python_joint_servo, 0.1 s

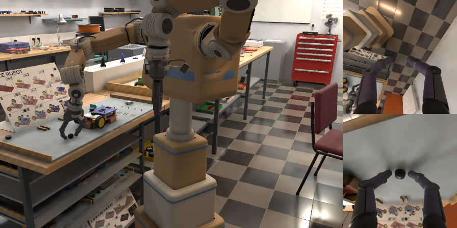R joints 76 22 -106 83 -82 -23 141, 397 -293 28, 9 -32 -94, 97 25 1, 36, tips 0 -27 146, 0 26 146. L joints 139 46 -122 128 -75 29 37, 308 308 301, 0 0 -100, 63 78 0, 31, tips 0 24 146, 0 -23 147. Torso joints 612. Base. Camera 781 1080 588, -53 -79 -32, -83 55 2
right.servo_j([1.331, 0.376, -1.857, 1.446, -1.425, -0.408, 2.463])
right.gripper.move(0.036)
right.move_thumb(0.000, -0.027, 0.146)
right.move_index(0.000, 0.026, 0.146)
left.servo_j([2.433, 0.809, -2.128, 2.231, -1.302, 0.503, 0.653])
left.gripper.move(0.031)
left.move_thumb(0.000, 0.024, 0.146)
left.move_index(0.000, -0.023, 0.147)
torso.move(0.612)
base.move(0.000, 0.000, 0.000)

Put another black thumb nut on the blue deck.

right.servo_j([1.341, 0.261, -1.944, 1.398, -1.477, -0.426, 2.574])
right.gripper.move(0.037)
right.move_index(0.000, 0.026, 0.147)
left.move_index(0.000, -0.024, 0.147)
